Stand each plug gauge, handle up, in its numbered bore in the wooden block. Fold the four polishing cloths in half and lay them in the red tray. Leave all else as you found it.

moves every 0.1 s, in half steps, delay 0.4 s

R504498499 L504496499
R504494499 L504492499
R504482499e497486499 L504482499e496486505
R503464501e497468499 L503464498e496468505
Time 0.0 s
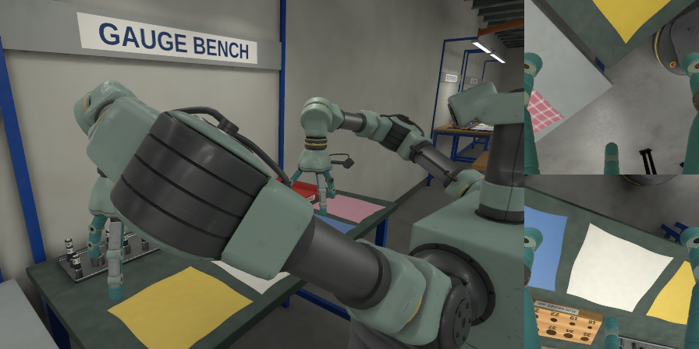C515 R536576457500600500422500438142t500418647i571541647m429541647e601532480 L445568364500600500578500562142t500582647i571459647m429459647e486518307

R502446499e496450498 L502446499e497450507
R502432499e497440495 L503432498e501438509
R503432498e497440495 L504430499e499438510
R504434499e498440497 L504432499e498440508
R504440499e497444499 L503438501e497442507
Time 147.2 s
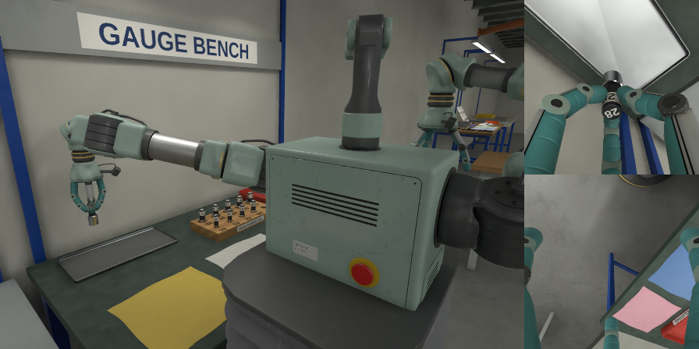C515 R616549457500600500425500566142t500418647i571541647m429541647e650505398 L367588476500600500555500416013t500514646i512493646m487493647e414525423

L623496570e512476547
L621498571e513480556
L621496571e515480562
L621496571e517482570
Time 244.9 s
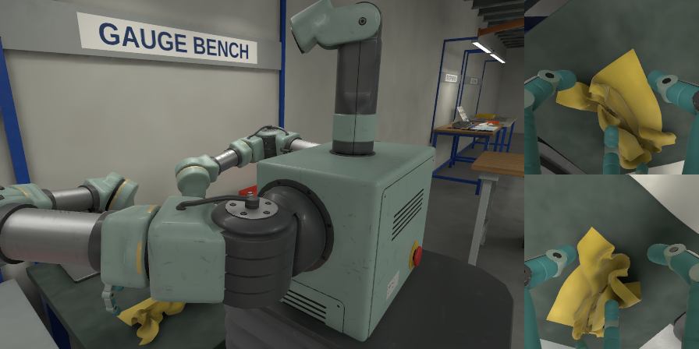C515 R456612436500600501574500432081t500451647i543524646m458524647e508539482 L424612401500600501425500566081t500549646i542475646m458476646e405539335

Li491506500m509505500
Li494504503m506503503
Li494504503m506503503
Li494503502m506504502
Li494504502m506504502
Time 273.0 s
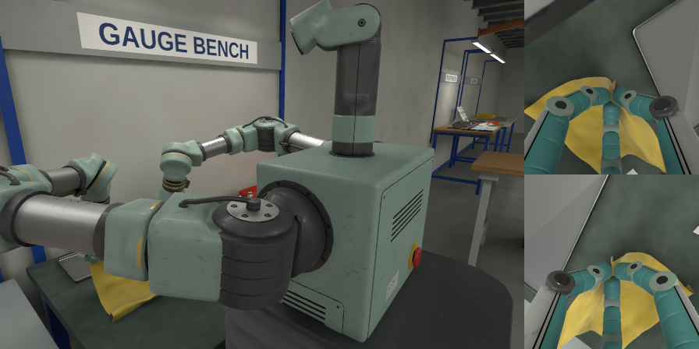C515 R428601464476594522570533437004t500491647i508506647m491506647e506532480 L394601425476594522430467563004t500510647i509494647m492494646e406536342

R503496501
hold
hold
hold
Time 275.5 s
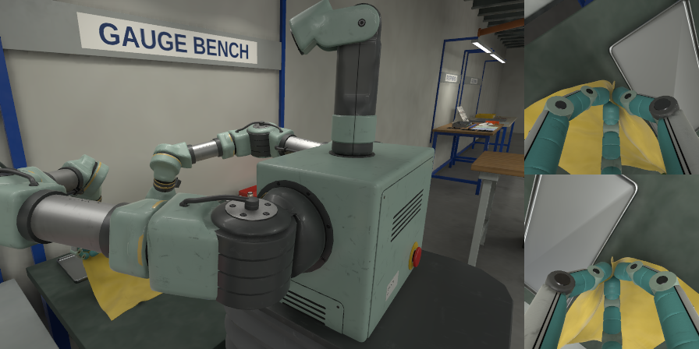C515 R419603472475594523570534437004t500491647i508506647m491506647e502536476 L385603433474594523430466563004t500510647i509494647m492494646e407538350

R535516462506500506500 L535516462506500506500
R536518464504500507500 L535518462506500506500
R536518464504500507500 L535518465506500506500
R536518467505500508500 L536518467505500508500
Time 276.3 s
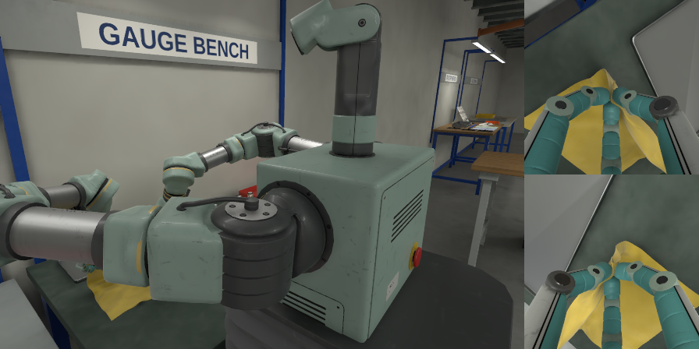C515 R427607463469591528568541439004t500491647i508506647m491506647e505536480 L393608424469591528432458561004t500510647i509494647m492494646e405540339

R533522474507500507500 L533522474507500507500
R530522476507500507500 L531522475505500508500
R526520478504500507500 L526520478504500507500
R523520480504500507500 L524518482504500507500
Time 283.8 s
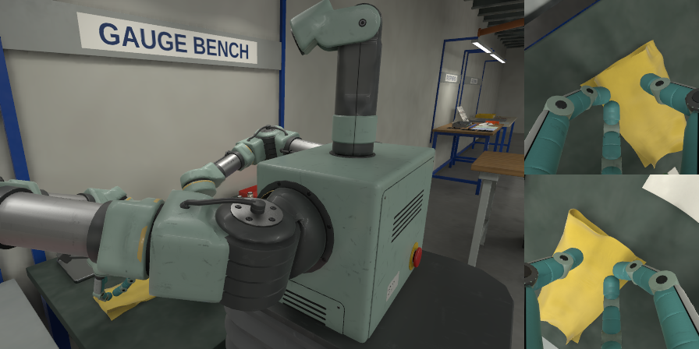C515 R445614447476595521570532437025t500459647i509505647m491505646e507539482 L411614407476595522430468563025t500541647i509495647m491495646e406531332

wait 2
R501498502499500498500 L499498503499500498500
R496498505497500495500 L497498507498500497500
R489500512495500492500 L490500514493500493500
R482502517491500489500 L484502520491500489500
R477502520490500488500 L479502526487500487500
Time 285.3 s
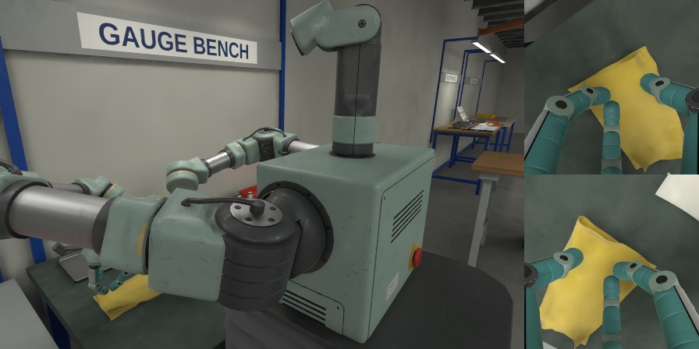C515 R440614451487598512573517434025t500459647i509505647m491505646e505540480 L406614412487598512427482566025t500541647i509495647m491495646e406531341

R487508513489500491500 L489510517491500489500
R492510510 L492512513
R494514506 L494514509
R498518504 L497516507499500498500
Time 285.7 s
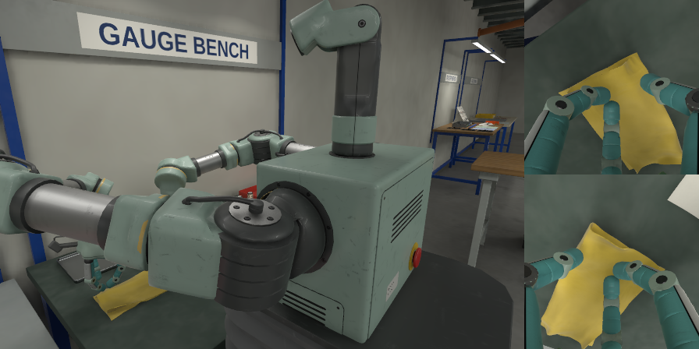C515 R435615454497600504574505433025t500459647i509505647m491505646e502542477 L402615417496600504426495567025t500541647i509495647m491495646e408533348

R499520503500500500500 L499518503
R501520502 L499520503
R503520501 L501520502
R503520501 L503520501
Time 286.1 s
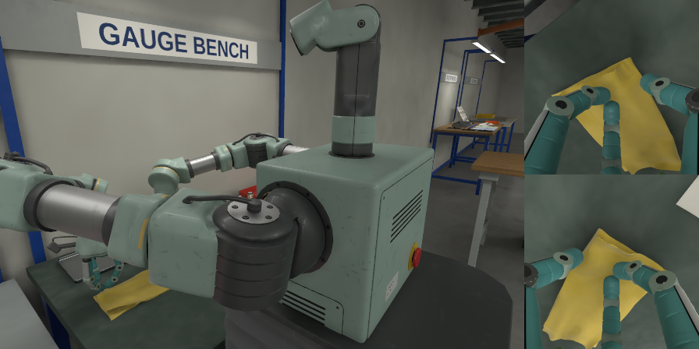C515 R433617456501600499574498433025t500459647i509505647m491505646e500544475 L400617419501600499426501567025t500541647i509495647m491495646e409535353

R503520501 L504520499
R503518501 L504518499
R503516501 L502516499
L502510499
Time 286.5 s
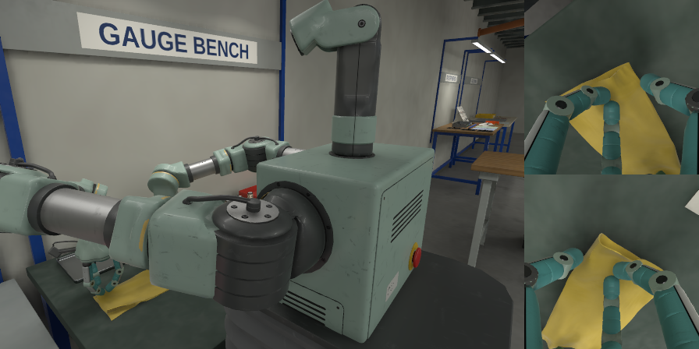C515 R433621456501600499574498433025t500459647i509505647m491505646e499546474 L399620420502600499426502567025t500541647i509495647m491495646e409537355

R503504498
hold
hold
hold
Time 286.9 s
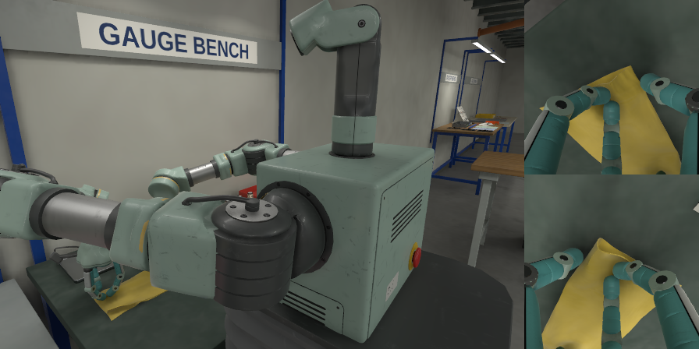C515 R433624457501600499574498433025t500459647i509505647m491505646e499549474 L399624420502600499426502567025t500541647i509495647m491495646e409540355

hold
hold
Lt500488501
Lt500490502
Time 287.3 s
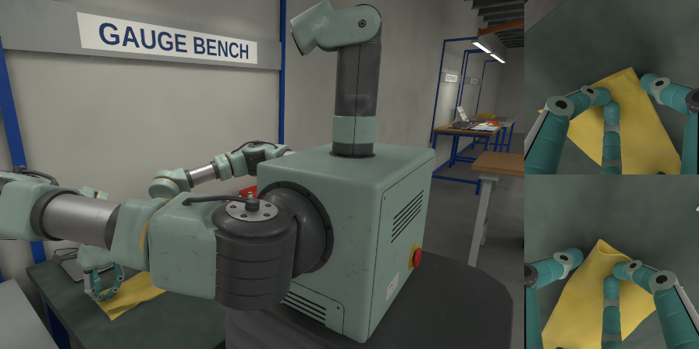C515 R433625457501600499574498433025t500459647i509505647m491505646e499549474 L399625420502600499426502567025t500541647i509495646m491495646e409540355

Lt500489502
Lt500487500
Lt500486499
Lt500485497
Lt500485496
Lt500491497
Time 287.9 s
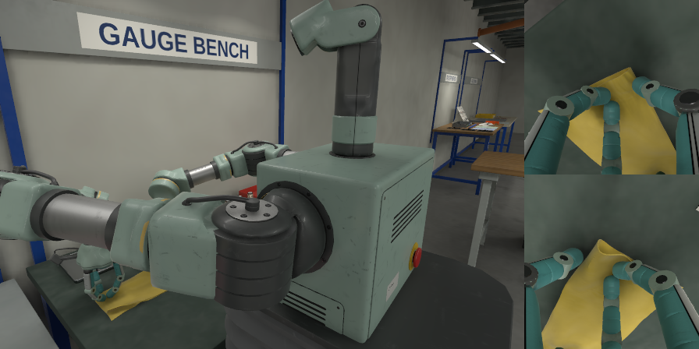C515 R433625456501600499574498433025t500459647i509505647m491505646e499549474 L399625420501600499426501567019t500533649i509495646m491495646e409540355

Lt500497499
hold
Lt500501500
hold
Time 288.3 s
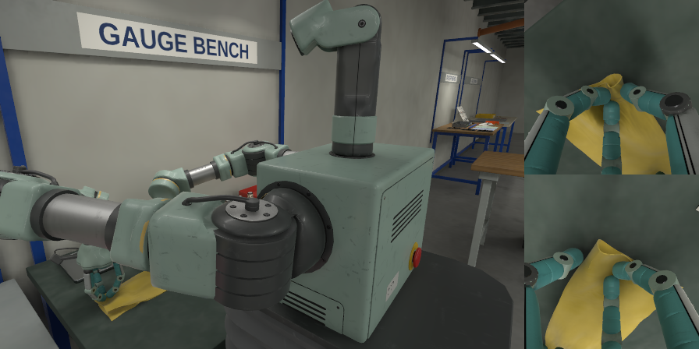C515 R433625456501600499574498433025t500459647i509505647m491505646e499549474 L399625420501600499426501567010t500519648i509495646m491495646e409540355

hold
Rt500512501
Rt500507504
Rt500507503
Rt500507503
Rt500508502
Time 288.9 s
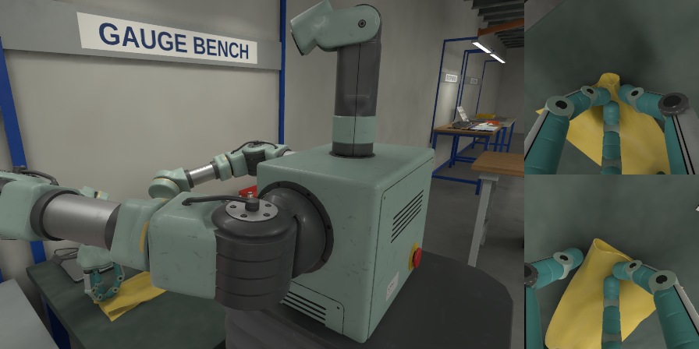C515 R433625456501600499574498433025t500459647i509505647m491505646e499549474 L399625420502600499426502567008t500516647i508495646m492495646e409540355

Rt500508502
Rt500511500
Rt500512499
hold
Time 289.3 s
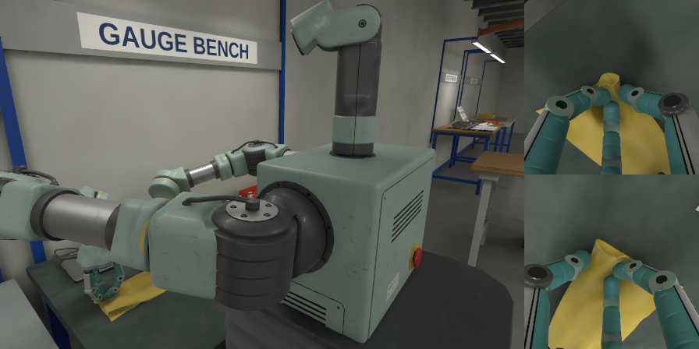C515 R433625457501600499574499433019t500467650i509505647m491505646e499549474 L399625420502600499426502567008t500516647i508495646m492495646e409540355

hold
hold
hold
Lt500492500
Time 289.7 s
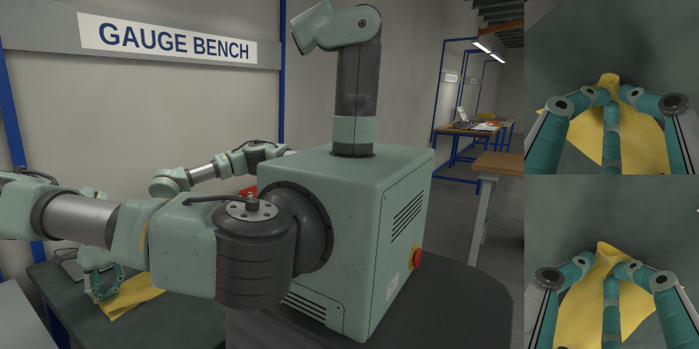C515 R432624457500600500574500433015t500473653i508505647m491505646e499549474 L399625420502600499426502567008t500516647i508495646m492495646e409540355

hold
hold
hold
hold
hold
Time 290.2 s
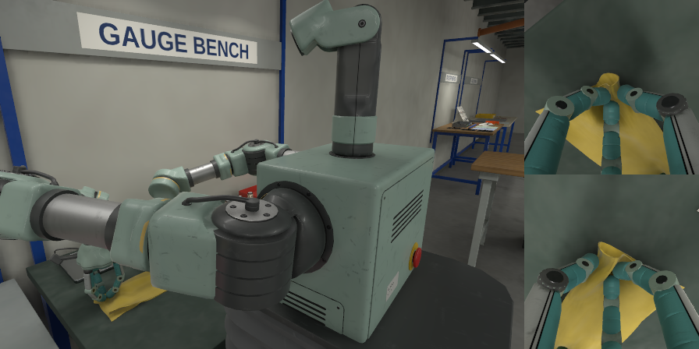C515 R432624457500600500574500433013t500476653i508505647m491505646e499549474 L399625420501600499426502567006t500514648i508495646m492495646e409540355

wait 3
R508502495 L505496497
R510496493 L507490496
R513492491 L508484495
R513484494499500498500t500506499 L508478495
R511478495501500502500t500505499 L510474493502500503500
R510474493503500505500 L510472493503500505500
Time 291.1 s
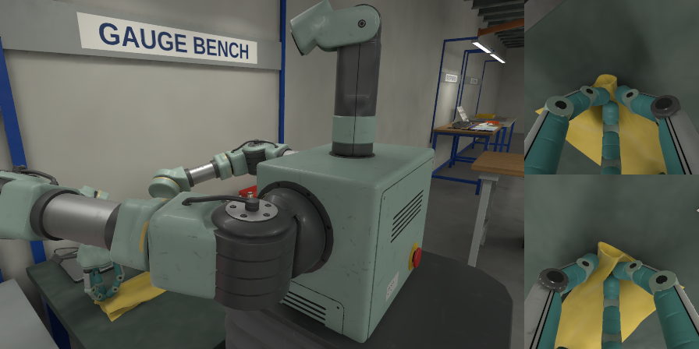C515 R432624457500600500574500433013t500477653i508505647m491505646e499548474 L399625420501600499426501567006t500512648i509494647m492494647e409540355

R512472492507500507500 L511472491505500508500
R511470491507500507500 L512470490507500507500
R512470492507500507500 L513470491507500507500
R510472493507500507500 L513470491507500507500
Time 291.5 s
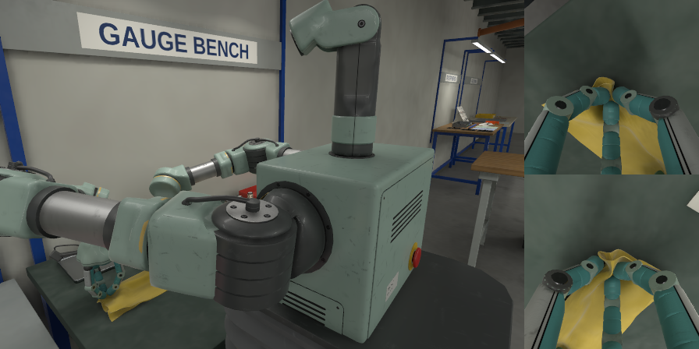C515 R434623456501600499574499433010t500481652i508505647m491506647e500547475 L400623419501600499426501567005t500510648i509494647m492495647e409538354

R510476493504500507500 L510474493507500507500
R508480495503500505500 L510478493
R505486497502500503500 L507484496502500503500
hold
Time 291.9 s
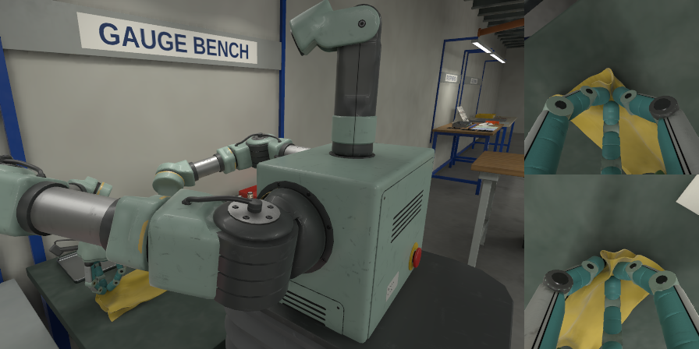C515 R435618454497600503574505433010t500482652i508505647m491506647e501544477 L401618418497600503426495567005t500510648i509494647m492495647e408535350

hold
R504498499
hold
hold
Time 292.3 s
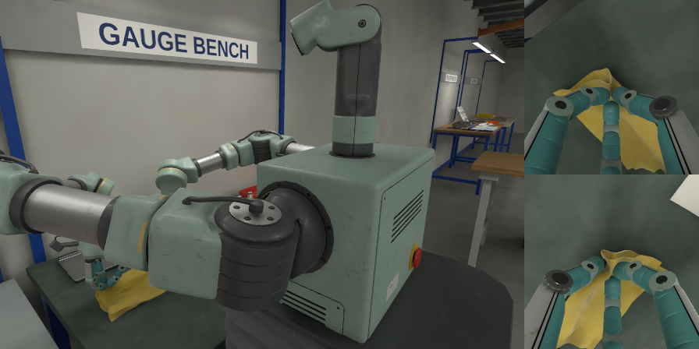C515 R436615454494600506574508433010t500482652i508505647m491506647e503542478 L402615417494600506426491567005t500510648i509494647m492495647e407533347

Rt500517493
Rt500515493
Rt500512494
Rt500506496
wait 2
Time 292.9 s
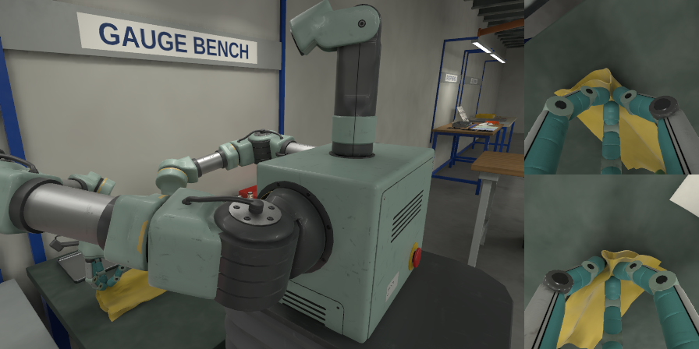C515 R436615454494600506574508433009t500484651i508505647m491508647e503542478 L402615417494600506426492567005t500510648i509494647m492495647e407532347

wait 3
R504494499501500502500 L503494498501500502500
R505488497 L505488497e502488503
R508476495502500503500 L507478493503500505500e501484494
R512466492505500504500 L512466490506500506500
R517454489507500507500 L516454487507500507500
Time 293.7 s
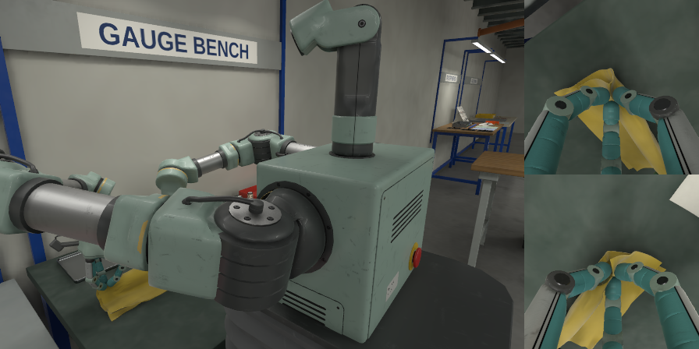C515 R436615454494600506574508433005t500491647i508507647m491507647e503542478 L402615417494600506426492567005t500510648i509494647m492495647e407532347

R522444486508500509500 L520446482507500507500
R521436484508500509500 L520438482508500509500
R521432484508500509500 L521434481508500509500
R517428486507500507500 L519430485508500509500
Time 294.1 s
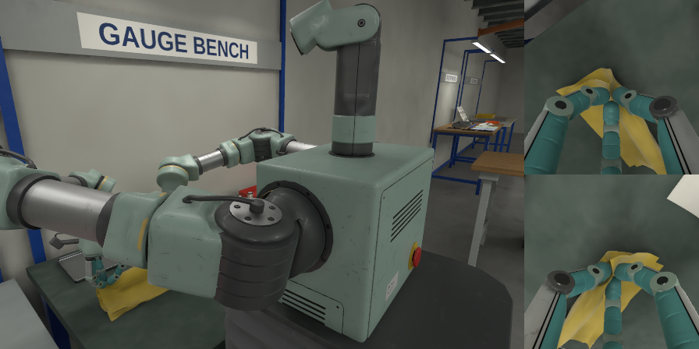C515 R436613453492599507574510434005t500491647i508507647m491507647e504540478 L403612416492599507426489567005t500510648i509494647m492495647e407530345

R517424489504500507500 L516426487504500507500
R513422491 L511424491
R508422495501500502500 L508424495
R506430498 L505430497
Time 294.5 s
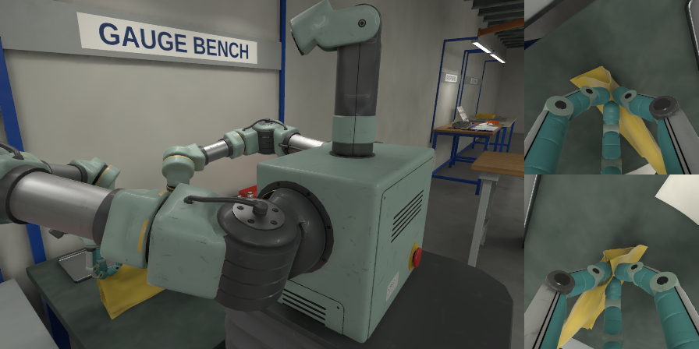C515 R439605451488599511574516434005t500491647i508507647m491507647e506533480 L405605414488599511427484566005t500510648i509494647m491495647e408524340

R503440498 L504440499
R503456501 L503454501
R502468499 L503468501
R503482501
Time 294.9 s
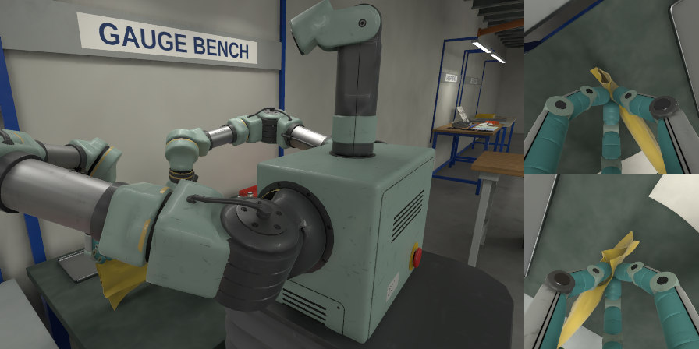C515 R441593450485598514573520435005t500491647i508507647m490507647e508525480 L407593412485598514427479565005t500510648i509494647m491495647e409518336

hold
hold
hold
hold
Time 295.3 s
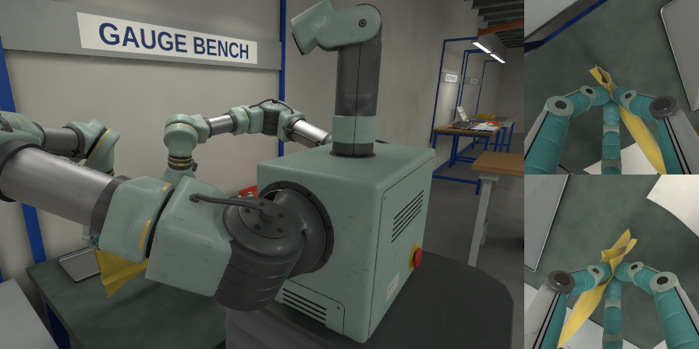C515 R441584449485598514573520435005t500491647i508507647m490507647e509520479 L407584412485598514427479565005t500510648i509494647m491495647e410514335

L504496499501500502500
hold
hold
hold
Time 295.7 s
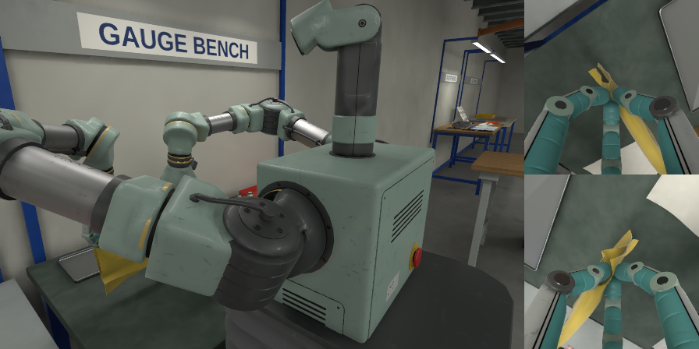C515 R441583449485598514573520435005t500491647i508507647m490507647e509519478 L407583412485598514427480566005t500510648i509494647m491495647e411513335

hold
hold
hold
hold
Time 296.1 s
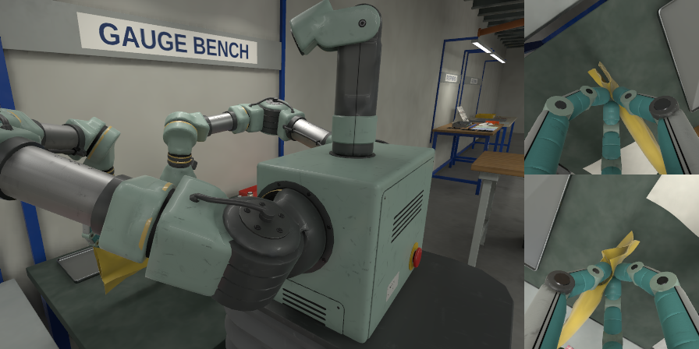C515 R441583449485598514573520435005t500491647i508507647m490507647e509519478 L407583412484598514427479565005t500510648i509494647m491495647e411513335

hold
hold
hold
hold
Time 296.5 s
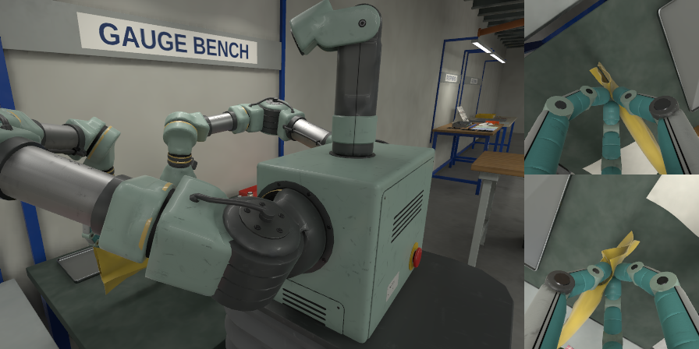C515 R441583449485598514573520435005t500491647i508507647m490507647e509519478 L407583412484598514427479565005t500510648i509494647m491495647e411513335

hold
B500499500
B500494500
B500487500
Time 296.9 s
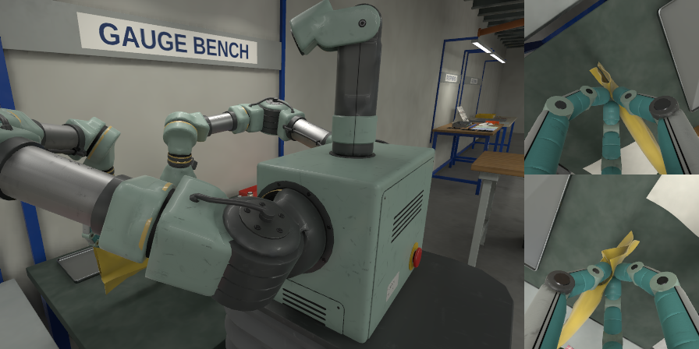C515 R441583449485598514573520435005t500491647i508507647m490507647e509519478 L407583412484598514427479565005t500510648i509494647m491495647e411513335

B500480499
B500474499
B500467499
B500460499
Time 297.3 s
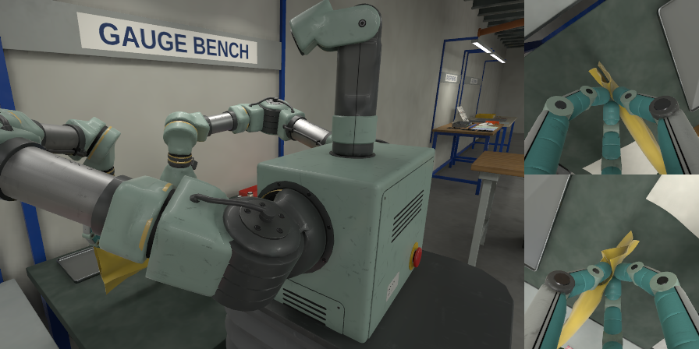C515 R441583450485598514573520435005t500491647i508507647m490507647e510519479 L408583413485598515427479565005t500510648i509494647m491495647e411513335

B499454499
B499449498
B499444498
B500439498
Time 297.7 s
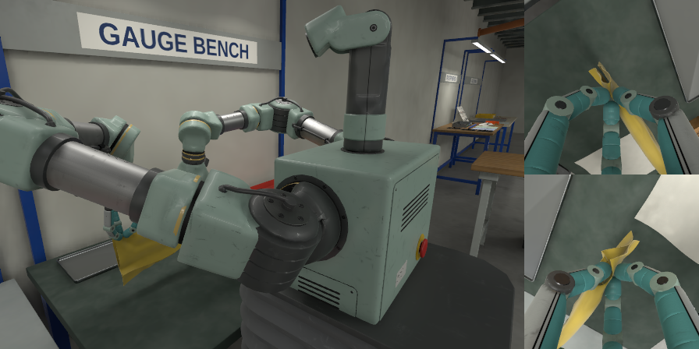C515 R449583460485598514573520434005t500491647i508507647m490507647e517519487 L416583422485598514428479566005t500510648i509494647m491495647e417513344

L503498501 B500435498
B500431498
B499428498
B499425498
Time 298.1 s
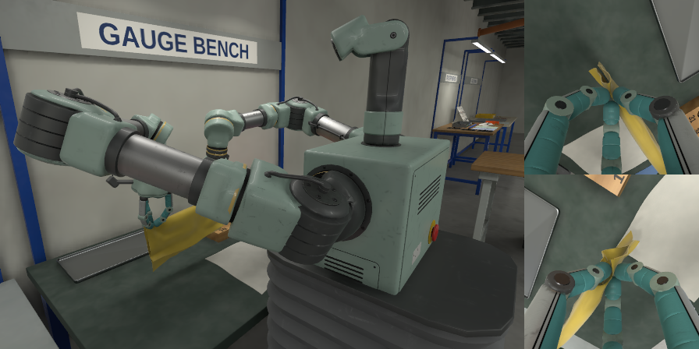C515 R463583476485598514572520434005t500491647i508507647m490507647e530519502 L430583439485598515428479566005t500510648i509494647m491495647e430513359

B499424497
B499422497
B499421498
B500421498
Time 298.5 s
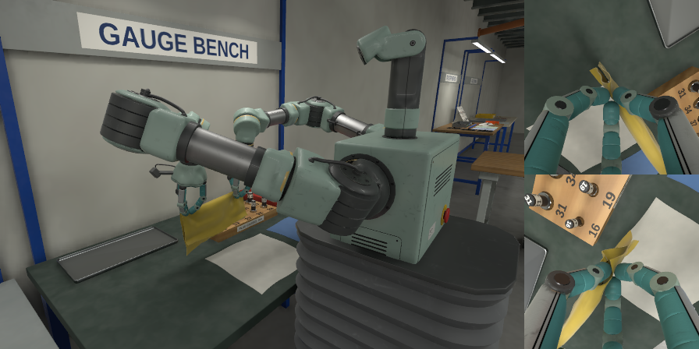C515 R482583498485598514572520434005t500491647i508507647m490507647e548519523 L448583461485598515428479566005t500510648i509494647m491495647e448513380

B500422498
B499423497
B499425498
R503496498501500502500 B499427498
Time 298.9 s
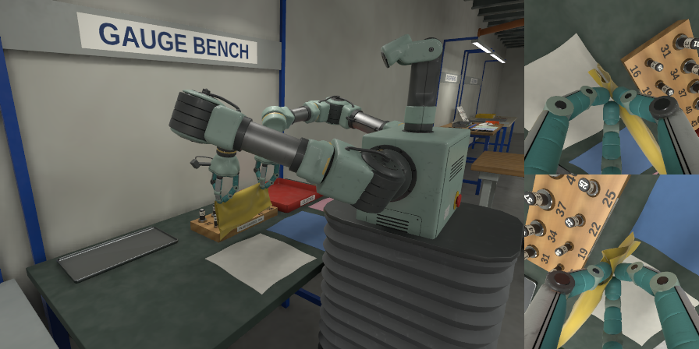C515 R504583522485598514572520433005t500491647i508507647m490507647e570519547 L470583485485598515429479567005t500510648i509494647m491495647e469513404

R503496498 B500430498
B500434498
B500438498
B499442498
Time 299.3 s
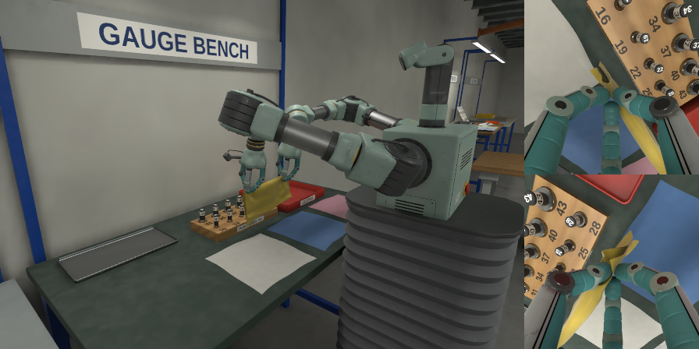C515 R522583543486598514571520433005t500491647i508507647m490507647e591519570 L488583507485598515429479567005t500510648i509494647m491495647e489513429

B499447498
B500453499
B500459499
B500465499
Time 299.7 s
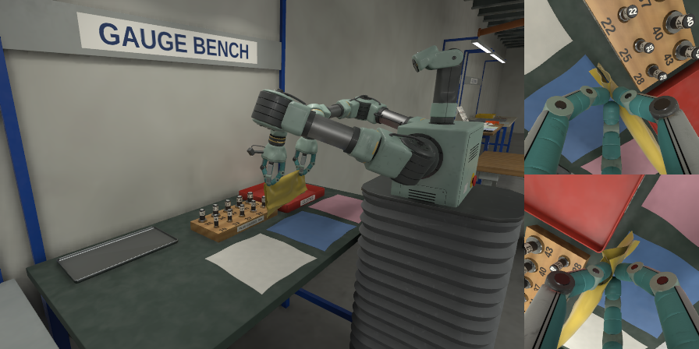C515 R543583566485598515571521432005t500491647i508507647m490507647e610519591 L508583530485598515430479568005t500510648i509494647m491495647e507513450

B499472499
B500479499
B500485499
B500492500
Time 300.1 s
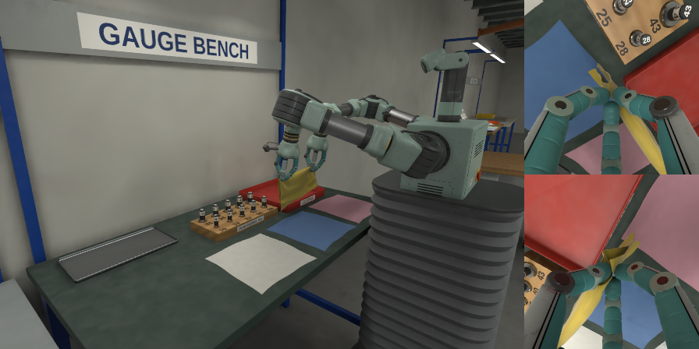C515 R556583581485598515570521432005t500491647i508507647m490507647e624519605 L521583544485598515430479568005t500510648i509494647m491495647e520513465

hold
hold
hold
hold
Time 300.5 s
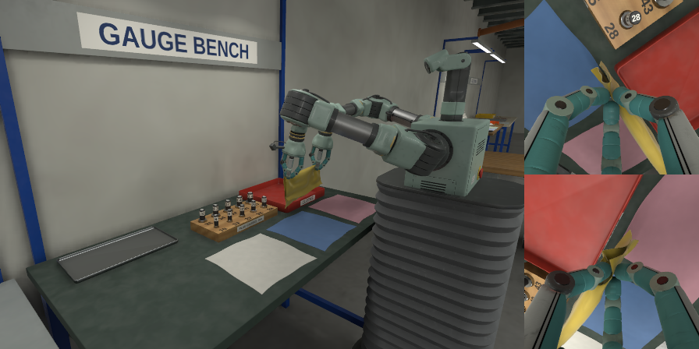C515 R562583586485598515570521432005t500491647i508508647m490507647e631519612 L527583550485598515430479568005t500510648i509494647m491495647e527513472

hold
hold
hold
hold
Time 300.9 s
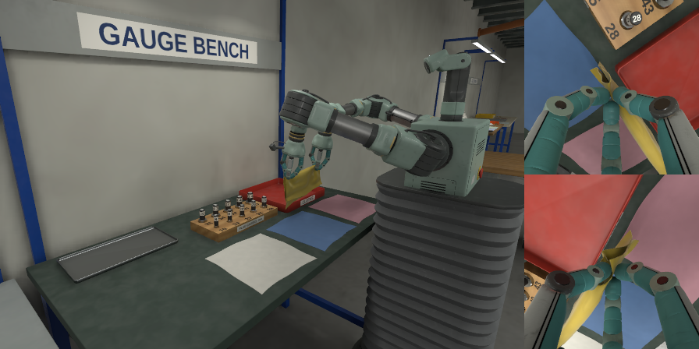C515 R561583586485598515570521432005t500491647i508508647m490507647e631519613 L526583550485598515430479568005t500510648i509494647m491495647e527513472

hold
hold
hold
hold
